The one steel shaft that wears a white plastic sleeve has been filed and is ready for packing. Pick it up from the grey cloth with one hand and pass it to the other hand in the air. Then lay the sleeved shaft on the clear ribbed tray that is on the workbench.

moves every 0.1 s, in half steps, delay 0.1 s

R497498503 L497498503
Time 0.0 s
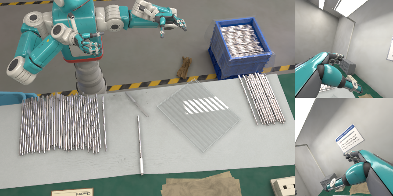C559 R465689417599485501497473404064t510492581i514569582m503570583r492570580l481569568e392729417 L524694433526518405409537483064t510508581i514431582m503430583r492430580l481431568e523733489

Lm500501500
Li499500500m500513499r500507501l500501501
R497500501 Lt500500499i497500499m500529490r500528496l501516505
Li496500498m501536475r501542478l504536497
Lt500500498i497500498m501527472r502534465l505541479
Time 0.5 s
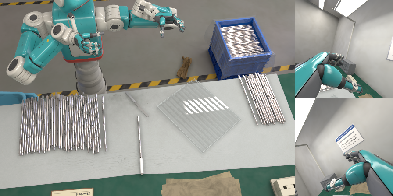C559 R465689417599485501497473404064t510492581i514569582m503570583r492570580l481569568e392729417 L524694433526518405409537483056t510507581i512431582m502452578r492448580l482441571e523733489

Lm501512479r501516471l503526470
Ll501508475
Lm500501495l500500490
Lm500501497r500500498
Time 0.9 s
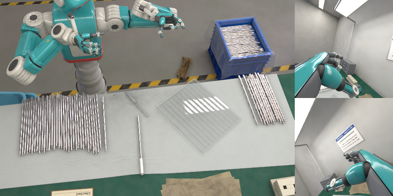C559 R465689417599485501497473404064t510492581i514569582m503570583r492570580l481569568e392729417 L524694433526518405409537483047t510507579i510431580m504471552r493474547l486475542e523733489

Rm500499500 Ll501500499
Ri499500500m500487499r500493501l500499501
Rt500500499i497500499m500471490r500472496l501484505 Lr500500499
Rt500499498i496500498m501463475r501461481l504464497 Lr500500499l500500499
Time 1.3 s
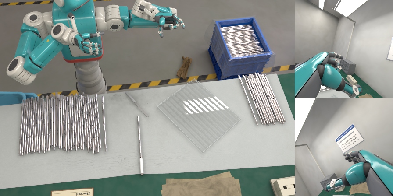C559 R465689417599485501497473404064t510492581i513569582m503562582r492566581l481568568e392729417 L524694433526518405409537483046t510507579i510431580m504472550r493474545l486475541e523733489

Ri497500498m501473472r502466465l505459479 Lr500500499
Rt500499499m501488479r501483468l503474470 Lr500500499
Rr501496482l501492476
Rm501499495r500500494l500500488
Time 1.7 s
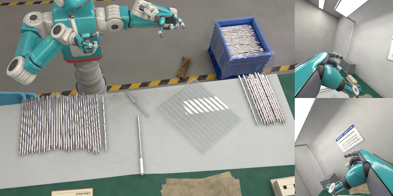C559 R465689417599485501497473404047t510492580i510568581m504529553r493526547l486525547e392729417 L524694433526518405409537483046t510507579i510431580m504472550r493474544l486475540e523733489

Rm500500496l500500497
Rl501500499
Rm500500499l500500499 Le501508487
hold
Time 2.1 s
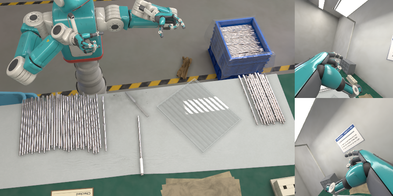C559 R465689417599485501497473404048t510492580i510569580m504529549r493526544l486525541e392729417 L524694433526518405409537483046t510507579i510431580m504472550r493474544l486475540e523733489

Rl500500499 Le500512478
Le500516474
Le498516471
Le497518469
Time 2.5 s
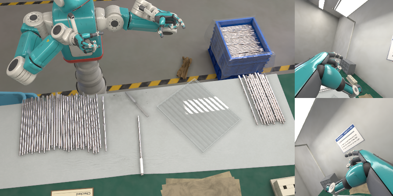C559 R465689417599485501497473404048t510492580i510569580m504529549r493526544l486525540e392729417 L524694433526518405409537483046t510507579i510431580m504472550r493474544l486475540e523736484

Le495520464
Rl500501500 Le493520458
R497500501t500504498i500495497 L499500497t500497499i500505497e491518462
R500508494496498505500t500511494i500489493 L501506486504500501500t500489494i500511493e496508483
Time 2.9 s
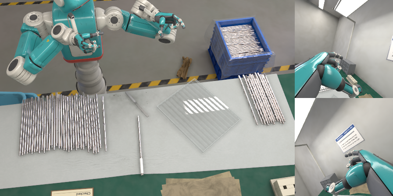C559 R465689417599485501497473404048t510492580i510569580m504529549r493526544l486526540e392729417 L524694433526518405409537482046t510507579i510431580m504472550r493474544l486475540e522739476

R506520485493496512500t500511493i500489493 L504516469509500504500t500489493i500511493
R509536471488494519500t500510494i500490495 L506530447514498508500t500490494i500510495
R511550461483490526500t500509497i500491499 L507544428518498509500t500491497i501509498
R505564461482490529500t500509499i501489500 L503554417520498510500t500493499i501511500
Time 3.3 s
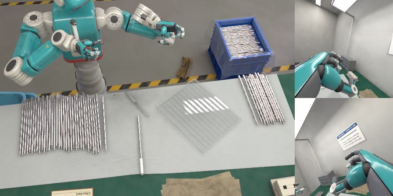C559 R467695412600496505504467406028t510505573i510555573m504529549r493526544l486526540e389730417 L525700423526527407408535485027t510495573i510445573m504472550r493474544l486475540e522740474

R495572468481490531500t500506500i500495500 L497560417522498511500i500505500
R487576480481488531500i500496500e455498510 L489564420523498511500i500504500
R483578484481488531500i500498500e457492511 L482570426523498511500
R483578478481490531500 L476574435522498511500t500499500
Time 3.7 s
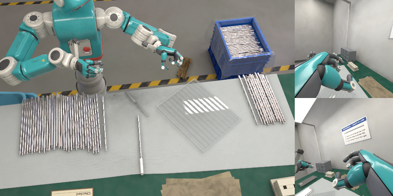C559 R466712406597520513520457412017t510512573i511547573m504529549r493526544l486526540e380732419 L525714405524544413405529488017t510489572i511453573m504472550r493474544l486475540e520741466

R486576471481490531500t501504499 L469580447523498511500t501496500
R487574467481488531500t501506498i501494497m500500499r500500499l500500499 L459586467525498512500t501493499i501507498m500500499r500499499l500499499
R486576464481490531500t500503500i500499500m500499500 L453588483526498515500t501496500i500501500
R482576463481490531500t500499500i500501500m500499500 L452588492528498516500t500493498i501507498
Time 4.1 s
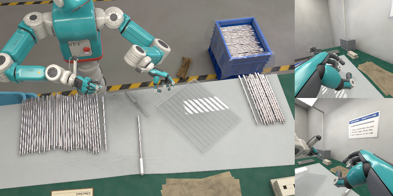C559 R463729399589544516538452421010t511516571i511543572m504529549r493526543l486526539e374729420 L517732395521560423403523491010t511484572i511457572m504472549r493473544l486474539e514747457

R481576462481490531500t500500501m500500501l501500500 L456588487528496516500t500501500i500497501
R480576460481490531500r500500501 L464588471529496514500
R478576459480488533500 L468588457527498513500t500503501i499496501
R474576457480488533500 L471588454526498515500
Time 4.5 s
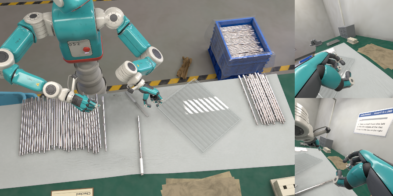C559 R459746390575565515555452431011t511516572i511546573m504529549r493526543l486526539e376723420 L509752390515577438401514493010t511483572i511455573m504472548r493473543l486474539e507754452

R472576457481490531500 L472588457525498514500
R470576456481490531500 L471590458523498513500e455504467
R470574456481490531500 L472590461523498511500
R471566458484492528500 L478582470520498510500
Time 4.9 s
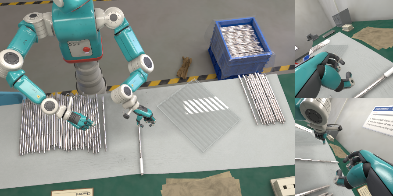C559 R453763379556582510571458443011t511516572i511546573m504529550r493526544l486526539e383721418 L503772381508588454400505493011t511484572i511454573m504472548r493473543l486474539e497757446

R475552466487492523500 L481568477516498509500
R483534478490494515500 L486546486510498506500
R489520489494498510500 L492526493506500502500
R494508498 L496510500502500501500
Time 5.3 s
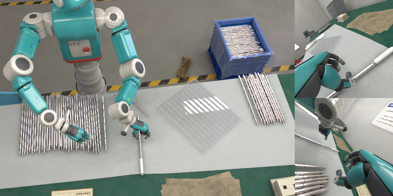C559 R448774372543590505579465450011t511516572i511546573m504529550r493526544l486526539e390725417 L499785376503593464400500492011t511484572i511454573m504472548r493473543l486474539e488757441

L499500504
hold
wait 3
R497498507 L500496506
L499496508
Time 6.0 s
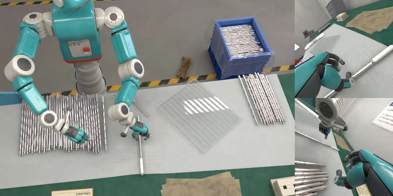C559 R448774371542591504580466450011t511516572i511546573m504529550r493526544l486526539e391726417 L499786376503593464400500492011t511484572i511454573m504472548r493473543l486474539e487757440

hold
hold
hold
L497504503
L494514504
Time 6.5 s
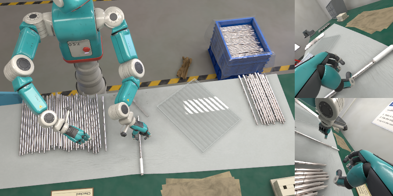C559 R447774372542591504579466450011t511516572i511546573m504529550r493526544l486526539e390726417 L499786376503593464400500492011t511484572i511454573m504472548r493473543l486474539e488757440

L492526503
L494532504
L496532505
L499528504
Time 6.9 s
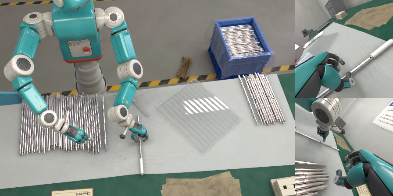C559 R447774372542591504579466450011t511516572i511546573m504529550r493526544l486526539e390726417 L498791376503593464400500492011t511484572i511454573m504472548r493473543l486474539e486758440

L499520504
L499510504
hold
hold
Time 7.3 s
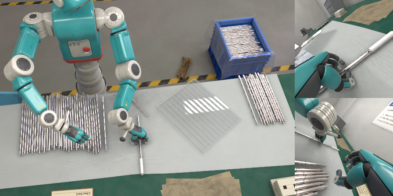C559 R447774372542591504579466450011t511516572i511546573m504529550r493526544l486526539e390726417 L497796376503593464400500492011t511484572i511454573m504472548r493473543l486474539e484759440

L500498506
hold
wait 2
L499500504501500503500
hold
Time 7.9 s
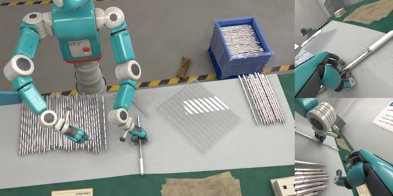C559 R447774372542591504579466450011t511516572i511546573m504529550r493526544l486526539e390726417 L497797376503593464400500492011t511484572i511454573m504472548r493473543l486474539e484759440

L499502504
L499502504
L499502504
L499502504
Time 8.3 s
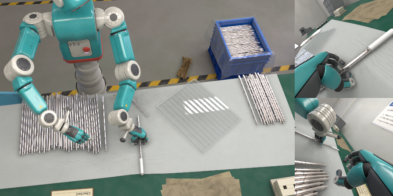C559 R447774372542591504579466450011t511516572i511546573m504529550r493526544l486526539e390726417 L497797376502594465400499492011t511484572i511454573m504472548r493473543l486474539e484759440

Lm500499501
L500498504
hold
Lm501500501
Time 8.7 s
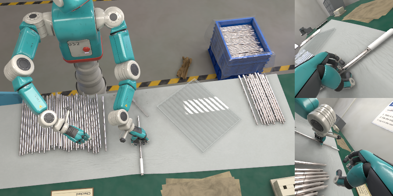C559 R447774372542591504579466450011t511516572i511546573m504529550r493526544l486526539e390726417 L497797376502594465400499492012t511484572i511454573m504471549r493473543l486474539e483759440

hold
hold
hold
L498496506
Lt500495500i500505500
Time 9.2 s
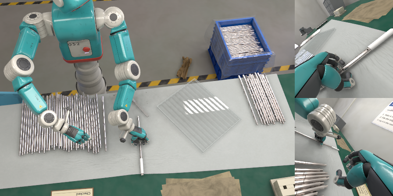C559 R447774372542591504579466450011t511516572i511546573m504529550r493526544l486526539e390726417 L497797376502594465400499492012t511484572i511454573m505471549r493473543l486474539e484759440

Lm499500500
hold
Li500505500
Lt500499500i500505500
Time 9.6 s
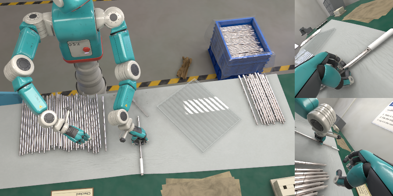C559 R447774372542591504579466450011t511516572i511546573m504529550r493526544l486526539e390726417 L497797376502594465400499492005t511480572i511459573m504471549r493473543l486474539e484759440

Lt500498500
Lt500497500i500500499
Lt500500499i500501499
Lt501497498i501505498m500500499
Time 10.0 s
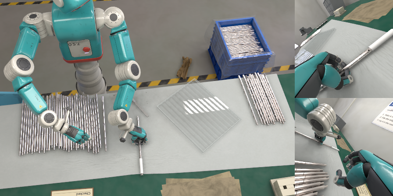C559 R447774372542591504579466450011t511516572i511546573m504529550r493526544l486526539e390726417 L497797376502594465400499492002t511479572i512462573m504471549r493473543l486474539e484759440

Lt501495497i502508496m500500498r500500498l500500498
L500496504
L500492504t501493498i501507497m500500498
L500488504m500500498r500500498l501500498
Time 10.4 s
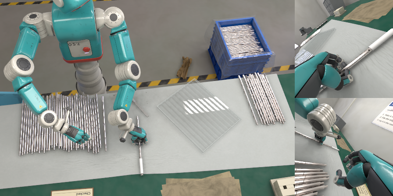C559 R447774372542591504579466450011t511516572i511546573m504529550r493526544l486526539e390726417 L497797376502594465400499492001t512478572i514464572m504471548r493473542l486474538e484759440

L499482504t501493497
L498478506m500500498r500500498
L500476506
L500478506i500507496m500500498r500500498l500500498
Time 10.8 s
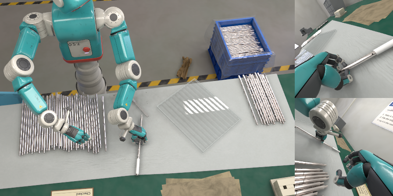C559 R447774372542591504579466450011t511516572i511546573m504529550r493526544l486526539e390725417 L497794376502593465400499492000t511478572i513464573m504471545r493473540l486474536e484759440

L499484504
hold
Lm500500498r500499499l500499499
hold
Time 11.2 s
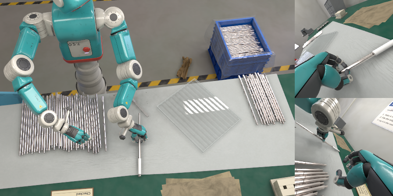C559 R447774372542591504579466450011t511516572i511546573m504529550r493526544l486526539e390725417 L497792376502594465400499492001t511478572i512463574m504471544r493473538l486474534e485758440

L500498504
L500504504
L500510504
L498512506
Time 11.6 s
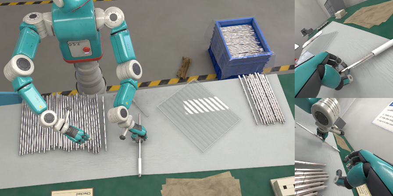C559 R447774372542591504579466450011t511516572i511546573m504529550r493526544l486526539e390725417 L497792376502594465400499492001t511478572i512463574m504471542r494472537l486473533e485758440

L498512506
L499508504
L500506504t501495498i501506497m500499500
Lt500498499i500502499
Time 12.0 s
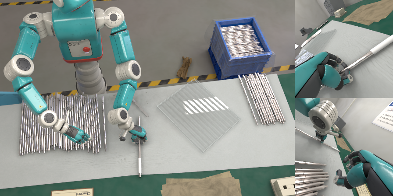C559 R447774372542591504579466450011t511516572i511546573m504529550r493526544l486526539e390725417 L497795376502594465400499492001t511478572i512463574m504471542r494472537l486473533e484759440

Lt500501500i500499500m500501500
Lt500504500i500497500m500501500
Lt500506500i500494500
Li499491499m500500503r500501502l500500502
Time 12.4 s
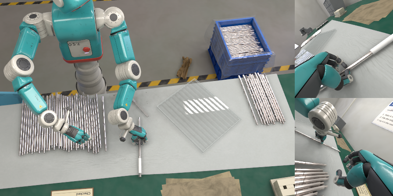C559 R447774372542591504579466450011t511516572i511546573m504529550r493526544l486526539e390725417 L497796376502594465400499492002t511479572i512463574m504472542r494472537l486473533e484759440

Lm500500504r500501504l500501502
Lm500500504l500501504
Lm500500504
Lr500500501
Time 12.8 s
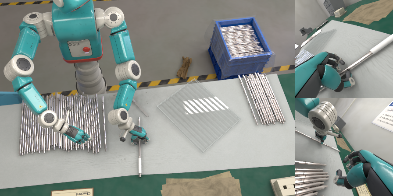C559 R447774372542591504579466450011t511516572i511546573m504529550r493526544l486526539e390726417 L497796376502594465400499492011t511484572i511454573m504472545r494473541l486474536e484759440

Lm500499503r500500501l500500501
L499498504503502499500r500500501l500500501
L497498501507504499500r500500502l500500502
L499498497513508501500
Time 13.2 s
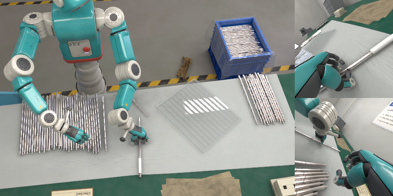C559 R447774372542591504579466450011t511516572i511546573m504529550r493526544l486526539e390726417 L497796376502594465400500492012t511484572i511454573m504471549r494473542l486474538e484759440

L499500497515508500500
L500500500513508499500i500501500
L499498502511506500500
hold
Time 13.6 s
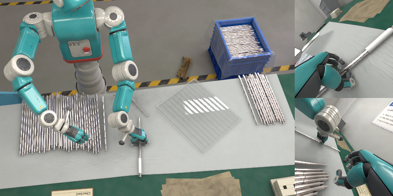C559 R447774372542591504579466450011t511516572i511546573m504529550r493526544l486526539e390726417 L497796374501597475400501498012t511484572i511454573m504471549r494473544l486474540e481755437

hold
hold
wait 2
L498498510
hold
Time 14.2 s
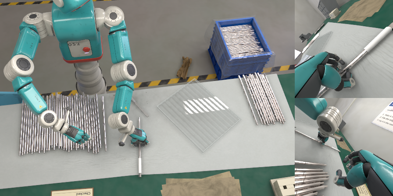C559 R447774372542591504579466450011t511516572i511546573m504529550r493526544l486526539e390725417 L497796374500597477400500499012t511484572i511454573m504471549r494473544l486474540e480754436

hold
L500496506
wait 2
L499498502500498500500
L498500499500494500500
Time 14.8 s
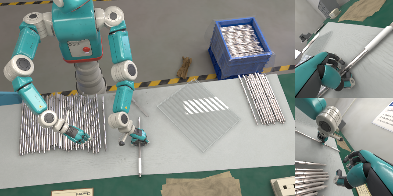C559 R447774372542591504579466450011t511516572i511546573m504529550r493526544l486526539e390726417 L497797374500597477400500499012t511484572i511454573m504471549r494473544l486474540e481754436

L497502503
hold
L499500508
L501500509
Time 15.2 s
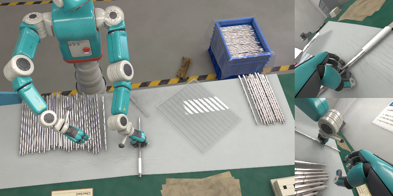C559 R447774372542591504579466450011t511516572i511546573m504529550r493526544l486526539e390726417 L497797373501597477400500496012t511484572i511454573m504471549r494473544l486474540e477751434

L499496508
hold
hold
Lt500499500i500499500
hold
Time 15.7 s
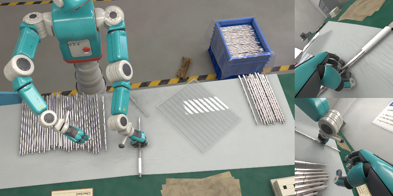C559 R447774372542591504579466450011t511516572i511546573m504529550r493526544l486526539e390726417 L497797373501597477400500496012t511484572i511454573m504471549r494473544l486474540e476750433

hold
L500496511i500500501
L500494511t500495501i500504501
Lt500495500
L501496509i501505500
Li501506500
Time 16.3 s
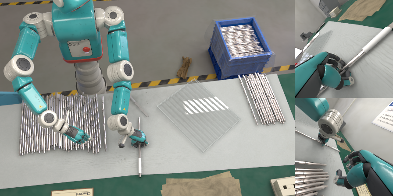C559 R447774372542591504579466450011t511516572i511546573m504529550r493526544l486526539e390726417 L497797373501597477400500496007t511481572i511456574m504471549r494473544l486474540e477751434

Lt500499500i501506499
Lt500499500i500506499
Lt500502500i500501499
Lt501498499i501504498m500500499r500500499l501500499
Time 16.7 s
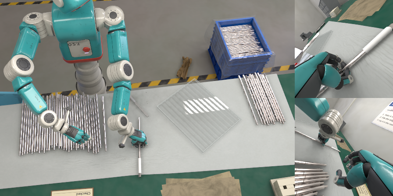C559 R447774372542591504579466450011t511516572i511546573m504529550r493526544l486526539e390725417 L497797373501597477400500496003t511479572i512462573m504471549r494473544l486474540e477751434

Lt501494497i502506496m500500498r500500498l501500498
hold
Lt501493497i501507497m500500498r500500498l500500498
L499492508m500500498r500500498
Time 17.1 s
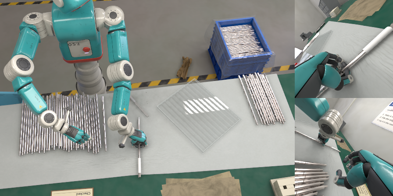C559 R447774372542591504579466450011t511516572i511546573m504529550r493526544l486526539e390725417 L497797373501597477400500496002t512479572i514464572m504471548r494473542l486474538e477751434

L499486508m500500498l500500498
L499480508m500500498r500500498
L498478510t501492497i498507496m500500498
L498474510
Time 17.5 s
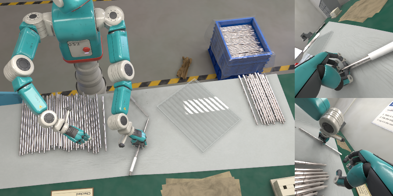C559 R447774372542591504579466450011t511516572i511546573m504529550r493526544l486526539e390725417 L497796373501597477400500496001t511479572i515465573m504471545r494474540l486474536e478751434

L501474509t502492497m500500498r500500498l500500499
L499484508
hold
Lt504493496i497507495m500500498r500499499l500499499
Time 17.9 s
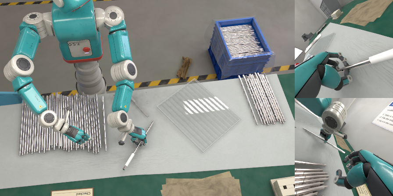C559 R447774372542591504579466450011t511516572i511546573m504529550r493526544l486526539e390725417 L497792373501597477400500496000t510478572i516465573m504471543r494474538l486474535e480752435

hold
hold
L500494506502502501500t504494497i498507496r499499500
L497492507504502500500i498506496
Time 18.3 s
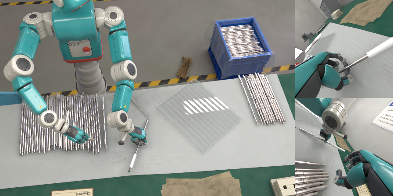C559 R447774372542591504579466450011t511516572i511546573m504529550r493526544l486526539e390725417 L497792373501597477400500496001t511478572i515465573m504471541r494473537l486473534e480752435

L493488508506504500500m500500501
L488486508508506501500t501494498
L487486510511506500500i501504498
L486488509512508498500t499494498
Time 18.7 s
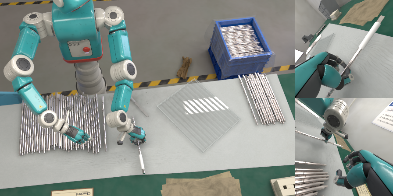C559 R447774372542591504579466450011t511516572i511546573m504529550r493526544l486526539e390725417 L496790374500598482400500499001t514479572i512465573m504471542r493472537l486473534e480751434

L485490511511508500500
L485492511511508500500i501505497m500500501r500500501
L485492511511506500500l500500501
L483492510511506500500
